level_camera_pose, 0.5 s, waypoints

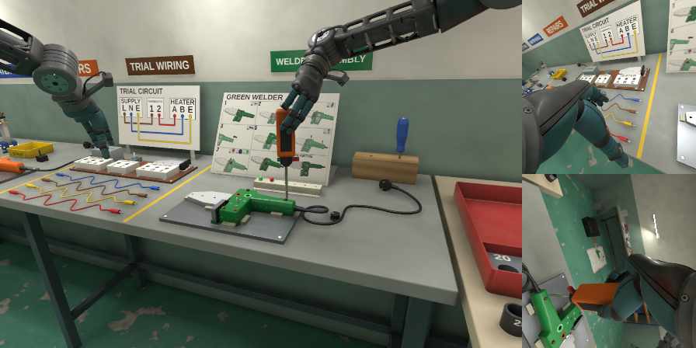R 53 158 711, -59 81 -3, -3 -6 -100, 36, tips 15 20 124, 23 71 125, 6 71 126, -10 43 56. L -392 204 750, 14 99 7, 37 1 -93, 96, tips 15 12 123, 21 -106 124, 4 -106 125, -13 -107 122. Base. Camera 399, -2 36 93, 100 4 0
R513539428441581497497494400036t500500500i500500500m500500500r500500500 L402551438514599507537501407096t500500500i500500500m500500500r500500500 B500500500

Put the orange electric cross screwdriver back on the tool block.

R516534430441581503487494401021t499535488i498484496m499484494
